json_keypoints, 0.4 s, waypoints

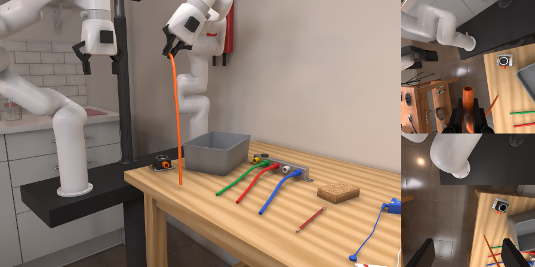R 228 -280 362, 0 0 -100, 0 100 0, 89. L 354 -99 427, -30 -46 -84, 23 82 -53, 12. Camera 1137 -766 372, -68 70 -21, 72 70 0
{"right": {"points": [227.5, -279.7, 482.1, 227.5, -334.3, 362.1, 227.6, -225.3, 362.0]}, "left": {"points": [389.8, -44.2, 527.1, 357.5, -86.1, 418.2, 350.1, -112.5, 435.3]}}

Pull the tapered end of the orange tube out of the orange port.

{"right": {"points": [227.5, -279.8, 482.1, 227.5, -334.3, 362.1, 227.5, -225.3, 362.0]}, "left": {"points": [382.2, -16.9, 593.6, 350.2, -85.8, 500.1, 352.3, -101.1, 512.8]}}
